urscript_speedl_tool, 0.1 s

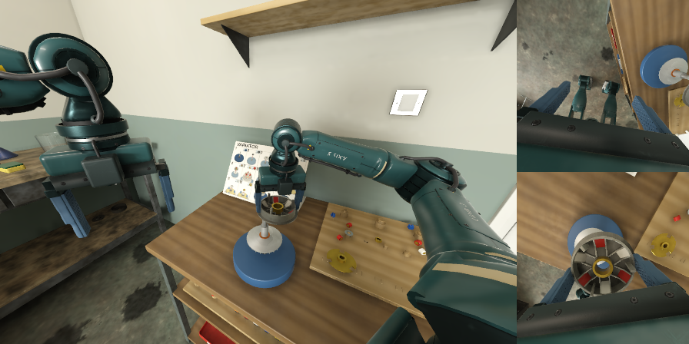R 55 292 401, -3 99 15, 99 1 14, 99. L -214 186 231, 0 100 0, 87 0 50, 110. Base. Head -30 25. Camera 518, 0 42 91, 100 0 0

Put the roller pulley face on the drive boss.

speedl(in_tool([0.055, -0.084, 0.014, 0.06, 0.05, 0.07]), a=5) # right
rq_move(50) # right
speedl(in_tool([0.000, 0.000, 0.000, 0.00, 0.00, 0.00]), a=5) # left
rq_move(0) # left
set_base([0.000, 0.000, 0.00])
set_head([0.00, 0.00])
